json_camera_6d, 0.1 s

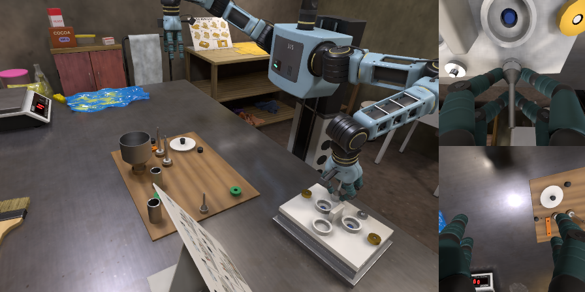R -182 -372 1047, -4 85 53, 34 51 -79, 112, tips 19 -66 131, 19 66 131, -19 66 131, -19 -66 131. L 345 125 747, 25 70 67, -56 -46 69, 17, tips 19 17 130, 19 -17 130, -19 -5 130, -19 4 130. Base. Camera 578, 4 -85 -53
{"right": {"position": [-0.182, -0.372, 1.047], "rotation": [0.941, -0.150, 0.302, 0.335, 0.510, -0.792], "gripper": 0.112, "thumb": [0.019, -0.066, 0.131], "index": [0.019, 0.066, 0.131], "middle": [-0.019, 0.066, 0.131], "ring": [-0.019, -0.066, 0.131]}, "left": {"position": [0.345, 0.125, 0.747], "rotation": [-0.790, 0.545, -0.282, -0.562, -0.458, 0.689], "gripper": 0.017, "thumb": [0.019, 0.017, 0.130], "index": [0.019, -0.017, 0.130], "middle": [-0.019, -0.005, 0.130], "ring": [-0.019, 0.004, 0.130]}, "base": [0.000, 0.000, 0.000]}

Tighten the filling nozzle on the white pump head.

{"right": {"position": [-0.182, -0.372, 1.047], "rotation": [0.941, -0.149, 0.302, 0.335, 0.510, -0.792], "gripper": 0.112, "thumb": [0.019, -0.066, 0.131], "index": [0.019, 0.066, 0.131], "middle": [-0.019, 0.066, 0.131], "ring": [-0.019, -0.066, 0.131]}, "left": {"position": [0.346, 0.125, 0.744], "rotation": [-0.863, 0.472, -0.178, -0.425, -0.490, 0.761], "gripper": 0.003, "thumb": [0.019, -0.012, 0.113], "index": [0.019, 0.026, 0.099], "middle": [-0.019, 0.033, 0.095], "ring": [-0.019, -0.034, 0.095]}, "base": [0.000, 0.000, 0.000]}
